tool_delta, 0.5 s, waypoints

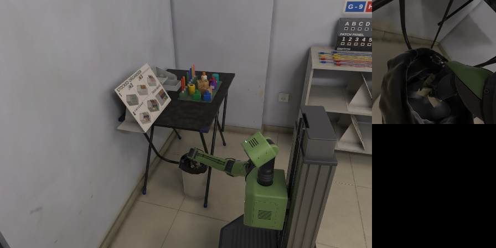R -16 1373 1632, 17 98 7, -12 -5 99, 0, tips 14 39 125, 23 48 125, 6 49 126, -10 43 56. Base. Camera 1628, -3 53 85, 100 6 0

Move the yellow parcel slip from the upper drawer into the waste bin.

R504497547510499503500t503526489i497490495m499489494r500499502 B500500500
